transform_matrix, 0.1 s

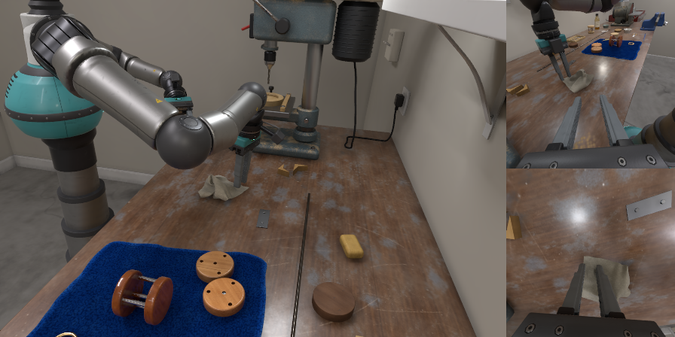R 352 -258 27, -5 9 -99, -89 -45 0, 20. L 289 -61 95, -17 -86 -47, -98 19 1, 35. Camera -61 -915 466, 50 73 -46, 84 -55 4
right matrix: 0.447 -0.893 -0.047 0.352 -0.889 -0.450 0.090 -0.258 -0.101 0.001 -0.995 0.027; gripper: 0.020
left matrix: -0.077 -0.983 -0.169 0.289 -0.467 0.185 -0.865 -0.061 0.881 0.012 -0.473 0.095; gripper: 0.035

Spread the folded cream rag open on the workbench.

right matrix: 0.448 -0.893 -0.040 0.353 -0.890 -0.450 0.080 -0.259 -0.089 0.000 -0.996 0.009; gripper: 0.023
